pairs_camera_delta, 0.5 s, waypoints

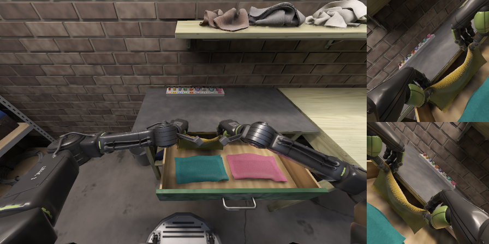R 180 70 590, -6 56 83, -26 -81 53, 1, tips 17 42 122, 20 59 126, 4 58 125, -13 52 122, -28 54 109. L -1 66 593, 5 54 84, -29 81 -51, 1, tips 17 -45 121, 21 -61 125, 4 -61 125, -13 -56 122, -28 -57 109. Base. Head 0 45. Camera 1280, 0 -71 -71

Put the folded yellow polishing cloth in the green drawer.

R: position x=+0 y=+112 z=-25 rotation rx=-10.9 ry=+2.3 rz=-2.4 grip=-1 thumb thumb_x=+1 thumb_y=+22 thumb_z=-11 index index_x=+0 index_y=-16 index_z=-6 middle middle_x=+0 middle_y=-9 middle_z=-4 ring ring_x=+0 ring_y=+0 ring_z=+0 little little_x=+0 little_y=+0 little_z=+0 | L: position x=+0 y=+114 z=-24 rotation rx=-10.9 ry=-2.4 rz=+2.0 grip=-1 thumb thumb_x=+1 thumb_y=-18 thumb_z=-9 index index_x=-1 index_y=+16 index_z=-6 middle middle_x=+0 middle_y=+7 middle_z=-3 ring ring_x=+0 ring_y=+0 ring_z=+0 little little_x=+0 little_y=+0 little_z=+0 | head pan=-0.1 tilt=+0.0
